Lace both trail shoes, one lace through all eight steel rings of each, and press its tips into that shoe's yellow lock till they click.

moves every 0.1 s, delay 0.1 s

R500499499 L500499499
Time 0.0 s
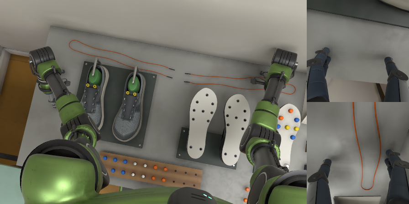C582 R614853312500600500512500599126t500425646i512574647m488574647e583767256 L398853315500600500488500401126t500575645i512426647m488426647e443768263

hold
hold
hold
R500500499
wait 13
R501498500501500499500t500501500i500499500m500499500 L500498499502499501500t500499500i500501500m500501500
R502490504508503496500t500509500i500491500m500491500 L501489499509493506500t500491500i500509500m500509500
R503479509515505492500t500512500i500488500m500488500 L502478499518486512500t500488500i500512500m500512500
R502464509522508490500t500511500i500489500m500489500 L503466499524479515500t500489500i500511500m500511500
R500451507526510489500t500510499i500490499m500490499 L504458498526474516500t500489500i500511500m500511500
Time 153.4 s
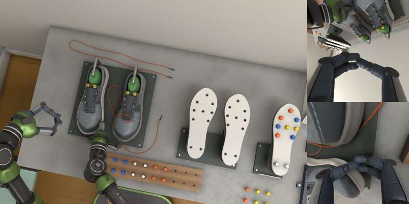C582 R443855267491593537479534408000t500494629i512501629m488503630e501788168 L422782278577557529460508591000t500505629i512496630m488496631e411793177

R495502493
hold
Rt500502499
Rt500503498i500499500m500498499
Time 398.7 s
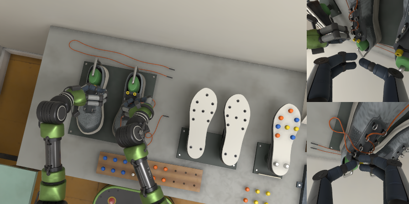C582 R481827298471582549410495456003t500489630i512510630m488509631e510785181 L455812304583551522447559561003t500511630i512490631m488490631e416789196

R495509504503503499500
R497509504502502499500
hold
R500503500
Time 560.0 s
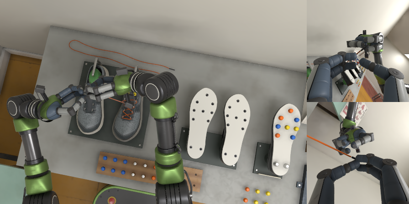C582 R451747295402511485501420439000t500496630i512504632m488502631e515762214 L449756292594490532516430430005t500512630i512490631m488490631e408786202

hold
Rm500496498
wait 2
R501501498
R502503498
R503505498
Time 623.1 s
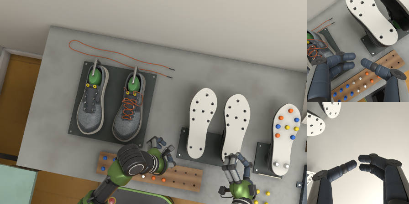C582 R566772248488506599426433495003t500489630i512510631m488510631e512792129 L510811253527587541565515426011t500515629i512487631m488486631e431791183

B514503500
B525506500
B534509500
B542511500
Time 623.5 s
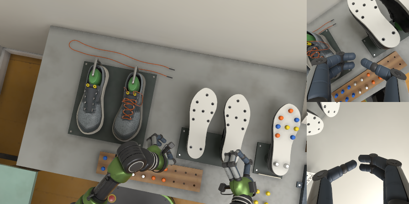C582 R566772254488506599426433495003t500489630i512510631m488510631e511792139 L510810259526587542565516426011t500515629i512487631m488486631e430791192

B549513500
B555514500
B558514499
B559514499
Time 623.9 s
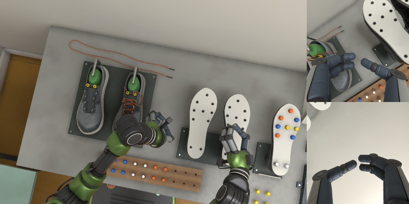C582 R564772277488506599426433495003t500489630i512510631m488510631e510792162 L509811282527587541565515426011t500515629i512487631m488486631e429791215

B559515500
B558515500
B554513500
B548512500
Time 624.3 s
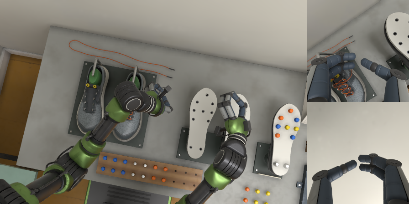C582 R563772303488506599426433495003t500489630i512510631m488510631e509792187 L508811308527587541565515426011t500515629i512487631m488486631e428791240

B541510500
B533508500
B524506500
B514504500
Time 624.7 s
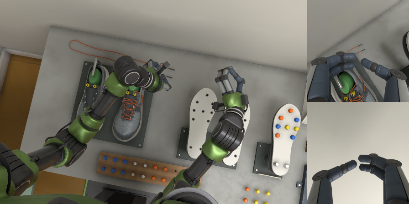C582 R562772320488506599426433495003t500489630i512510631m488510631e508792202 L507811325527587541565515426011t500515629i512487631m488486631e427791255

hold
hold
hold
hold
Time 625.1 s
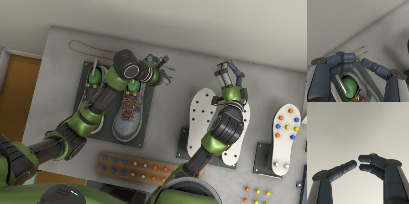C582 R562772321488506599426433495003t500489630i512510631m488510631e507792203 L506811326527587541565515426011t500515629i512487631m488486631e426791256

hold
hold
hold
L499499498
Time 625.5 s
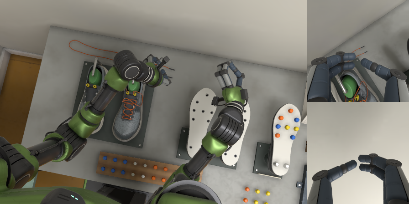C582 R562772322488506599426433495003t500489630i512510631m488510631e508792203 L507811327527587541565515426011t500515629i512487631m488486631e427791257

hold
hold
hold
hold
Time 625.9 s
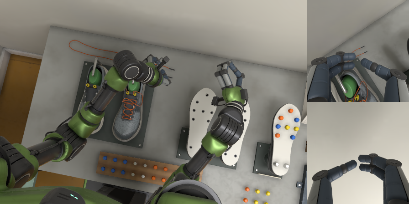C582 R562772322488506599426433495003t500489630i512510631m488510631e508792203 L507811326527587541565515426011t500515629i512487631m488486631e427791257

L502509500498500502500
L506520501495501505500
L510534502491501508500
L513543503489502511500
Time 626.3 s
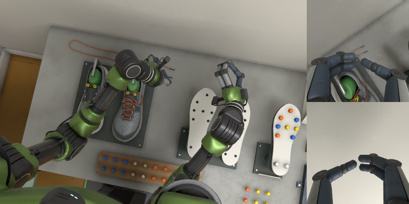C582 R562772322488506599426433495003t500489630i512510631m488510631e508792203 L508815327524589538564515425011t500515629i512487631m488486631e429790259

L513551504486501514500
L512556504484501516500
L509555503483501516500
L506550501483500516500
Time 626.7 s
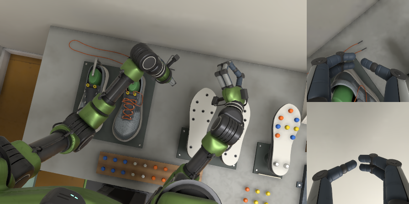C582 R562772322488506599426433495003t500489630i512510631m488510631e508792203 L512833328509597521561512422011t500515629i512487631m488486631e439784269

L502541500485500514500
L500531500488500511500
L499519499493500507500
hold
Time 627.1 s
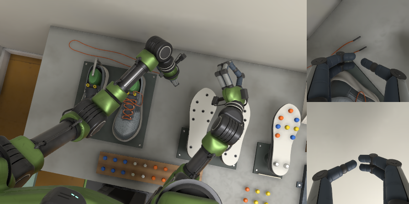C582 R562772322488506599426433495003t500489630i512510631m488510631e508792203 L513847328493600504559507420011t500515629i512487631m488486631e448776278

hold
hold
hold
L498506499
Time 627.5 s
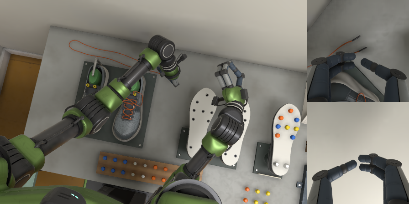C582 R562772322488506599426433495003t500489630i512510631m488510631e508792203 L513849328491600503559507420011t500515629i512487631m488486631e449776279

L498514499500499499500
L498520499
L498521499500498499500
L498518499
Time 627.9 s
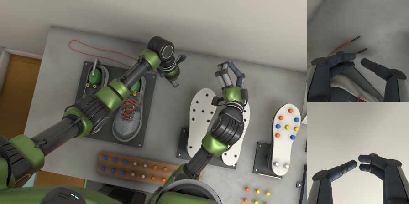C582 R562772322488506599426433495003t500489630i512510631m488510631e508792203 L513853328492600502560507420011t500515629i512487631m488486631e449775280

L498515499
hold
L499504499
hold
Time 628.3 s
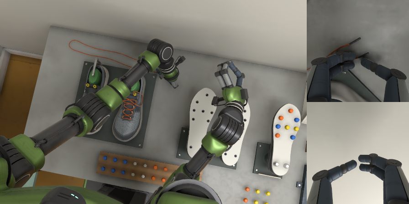C582 R562772322488506599426433495003t500489630i512510631m488510631e508792203 L512858328492600502561507421011t500515629i512487631m488486631e450775280

L499500499
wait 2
L499500499
Lt500500501
hold
Lt500497501i500504500m500505500
Lt500496501i500505500
Lt500495500i500505500m500505500
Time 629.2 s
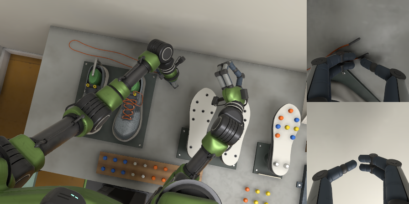C582 R562772322488506599426433495003t500489630i512510631m488510631e508792203 L513858328492600502561507421007t500513629i512488631m488488631e450775280

Lt500495500i500505500m500506500
Lt500495500i500505500m500505500
Lt500499500i500501500m500501499
Lt500497498i500503498m500503498
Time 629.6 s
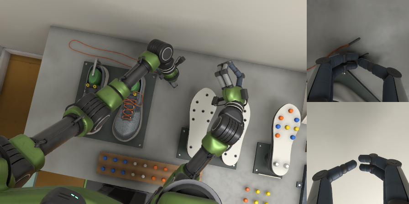C582 R562772322488506599426433495003t500489630i512510631m488510631e508792203 L513858328492600502561507421000t500507629i512494631m488494631e450775280

L499499499t500496498i500503498m500503498
hold
Li500503499
hold
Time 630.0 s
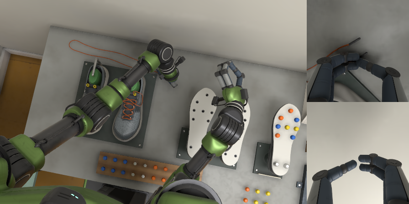C582 R562772322488506599426433495003t500489630i512510631m488510631e508792203 L512858328492600502561507421000t500505628i512494630m488496630e450775280

L499498499m500502499
L499493499
L499486499
L499480499
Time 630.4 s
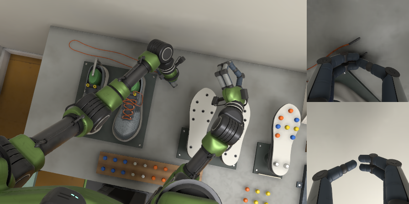C582 R562772322488506599426433495003t500489630i512510631m488510631e508792203 L513857328492600503561507421000t500505629i512494631m488496630e449775280

L499479499
L499484499
hold
hold
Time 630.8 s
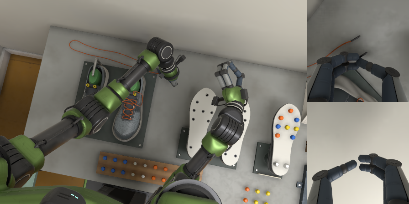C582 R562772322488506599426433495003t500489630i512510631m488510631e508792203 L513851327492600503561507421000t500505629i512494631m488496630e448777278

hold
L497489502502499498500
L495476504505497495500
L493461506508494491500
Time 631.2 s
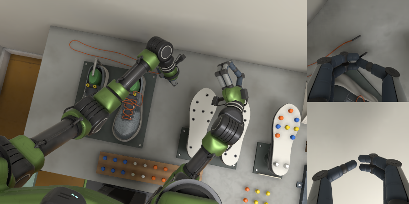C582 R562772322488506599426433495003t500489630i512510631m488510631e508792203 L512848328494600505562507422000t500505629i512494631m488496630e446778277

L491451507510492488500
L488441507512491486500
L485434508513490485500
L482429509513489485500
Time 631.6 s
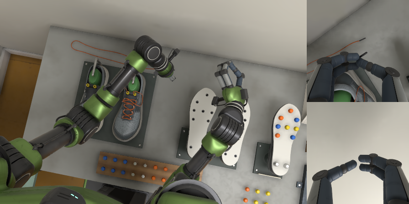C582 R562772322488506599426433495003t500489630i512510631m488510631e508792203 L509829331508598518571507429000t500505629i512494631m488496630e436785268

L479427510513488485500
L475427510512487486500
L472427509511486486500
L470428509509486487500
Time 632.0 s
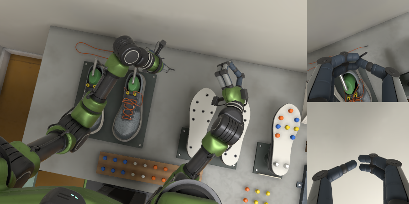C582 R562772322488506599426433495003t500489630i512510631m488510631e508792203 L501804335520592534581504442000t500505629i512494631m488496630e429789263

L469428509509486487500
L468429509508487487500
L467429509507488486500
L466430509506489485500
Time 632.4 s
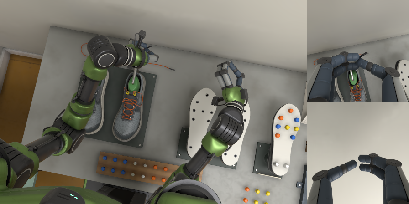C582 R562772322488506599426433495003t500489630i512510631m488510631e508792203 L491780338528584547589495455000t500505629i512494631m488496630e425789263

L465430509504490483500
L464431509503492482500
L463432508502494481500
L463432508503496482500
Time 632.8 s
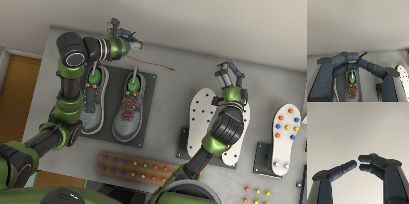C582 R562772322488506599426433495003t500489630i512510631m488510631e508792203 L479756342540574554591478464000t500505629i512494631m488496630e423788270

L462432508503498483500
L462432509503500485500
L462432509504501487500
L462432508506500490500
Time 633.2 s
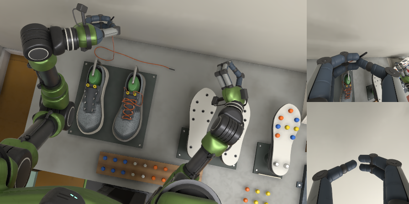C582 R562772322488506599426433495003t500489630i512510631m488510631e508792203 L467732345552564557585463464000t500505629i512494631m488496630e417782285

L462432507508499493500
L461433506511497496500
L461434505514495499500
L460435505517493501500
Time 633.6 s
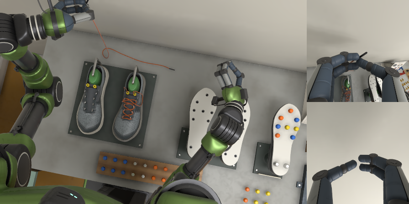C582 R562772322488506599426433495003t500489630i512510631m488510631e508792203 L453709347554553565584462461000t500505629i512494631m488496630e409770301

L461435504518491502500
L462437504518490503500
L463439504516490503500
L465441504514490503500
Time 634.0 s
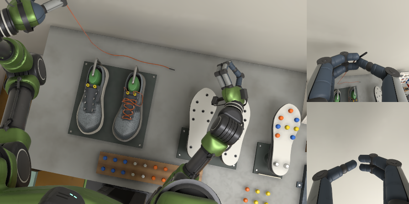C582 R562772322488506599426433495003t500489630i512510631m488510631e508792203 L440687350545540580589473464000t500505629i512494631m488496630e398755314

L467443504511491503500
L470446503509491503500
L472449502508492503500
L474452502507492502500
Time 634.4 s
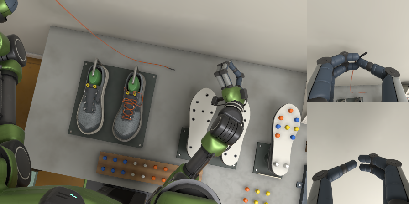C582 R562772322488506599426433495003t500489630i512510631m488510631e508792203 L428668351534532588594480471000t500505629i512494631m488496630e388738322

L476454502506493502500
L479456502505494501500
L481459501504495501500
L483462500504496501500
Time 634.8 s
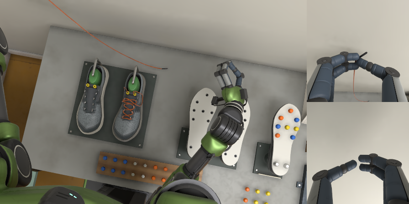C582 R562772322488506599426433495003t500489630i512510631m488510631e508792203 L420653352527527592596483477000t500505629i512494631m488496630e381723325

L484465500504496501500
L486469500503496501500
L487472500503496501500
L489475500502496501500
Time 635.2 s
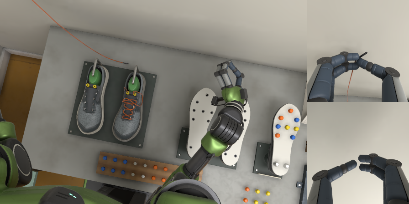C582 R562772322488506599426433495003t500489630i512510631m488510631e508792203 L415642353523524594597485481000t500505629i512494631m488496630e376713326

L490477500502497501500
L492480499502498500500
L493484499502498500500
L495489499
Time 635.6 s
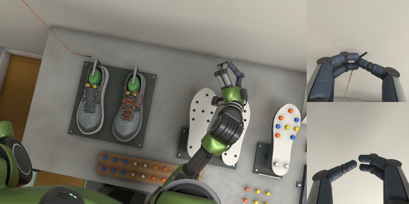C582 R562772322488506599426433495003t500489630i512510631m488510631e508792203 L411635353520522595598486483000t500505629i512494631m488496630e373707325

hold
hold
hold
hold
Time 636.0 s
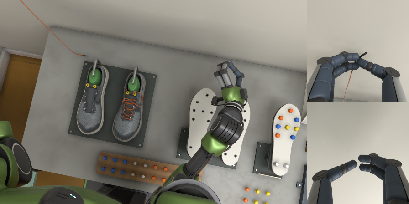C582 R562772322488506599426433495003t500489630i512510631m488510631e508792203 L411633354519522596598486484000t500505629i512494631m488496630e373706325

hold
L502499497
hold
L502499497
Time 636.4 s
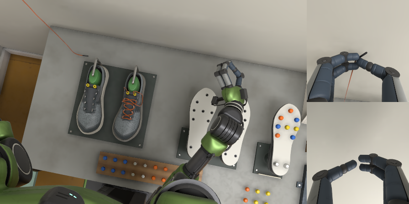C582 R562772322488506599426433495003t500489630i512510631m488510631e508792203 L411633354519522596598486484000t500505629i512494631m488496630e373706325

L502499497
hold
hold
hold
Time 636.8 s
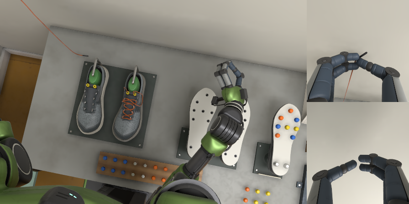C582 R562772322488506599426433495003t500489630i512510631m488510631e508792203 L411633353519522596598486484000t500505629i512494631m488496630e373705325

hold
hold
hold
B498501500
B490502500
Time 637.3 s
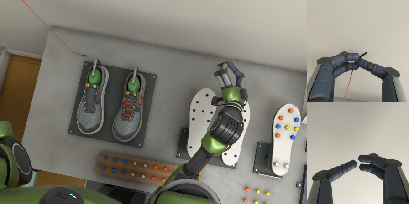C582 R562772322488506599426433495003t500489630i512510631m488510631e508792203 L411633353519522596598486484000t500505629i512494631m488496630e373705325

B479505500
B467508500
B456511500
B447512500
